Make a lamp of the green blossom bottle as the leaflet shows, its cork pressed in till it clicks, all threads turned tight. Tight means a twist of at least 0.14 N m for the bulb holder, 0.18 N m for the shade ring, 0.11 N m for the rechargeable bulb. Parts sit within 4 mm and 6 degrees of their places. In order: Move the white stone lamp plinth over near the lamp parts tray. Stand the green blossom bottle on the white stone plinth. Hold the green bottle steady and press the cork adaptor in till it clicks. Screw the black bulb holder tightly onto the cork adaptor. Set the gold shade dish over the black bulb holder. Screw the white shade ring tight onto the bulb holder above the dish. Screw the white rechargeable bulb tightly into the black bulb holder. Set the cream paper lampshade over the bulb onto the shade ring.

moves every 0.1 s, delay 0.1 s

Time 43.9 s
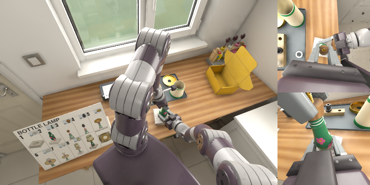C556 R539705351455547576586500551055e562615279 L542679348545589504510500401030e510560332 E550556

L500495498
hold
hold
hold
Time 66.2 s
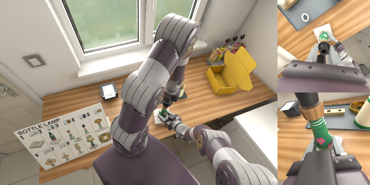C556 R539706351455547576586500551055e562616279 L540670348500600500596500472036e523549327 E550556

L500499499500450500500
L500499499500447500500
L500499498500446500500
L500499498500446500500
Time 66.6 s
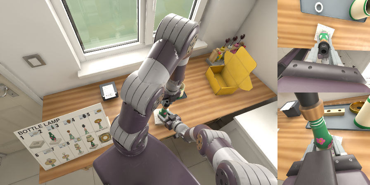C556 R539706351455547576586500551055e562616279 L540670348499600500587500549036e523549327 E550556

L500499499500446500500
L500499499500446500500
L500499498500446500500
L500499498500446500500
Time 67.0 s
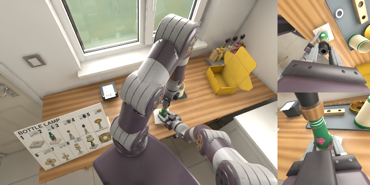C556 R539706351455547576586500551055e562616279 L540670348499600500533500594036e523549327 E550556

L500499498500446500500
L500499498500446500500
L500499498500446500500
L500499499500446500500
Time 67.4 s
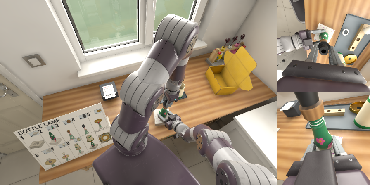C556 R539706351455547576586500551055e562616279 L540670348500600500444500583036e523549327 E550556

L500499499500446500500
L499499498500446500500
L500499498500446499500
L500499499500446499500
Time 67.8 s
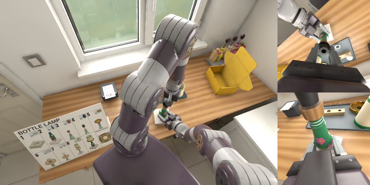C556 R539706351455547576586500551055e562616279 L540670348500600500401500515036e523549327 E550556

L500499499500446500500
L500499498500446500500
L500499498500446500500
L500499498500446500500
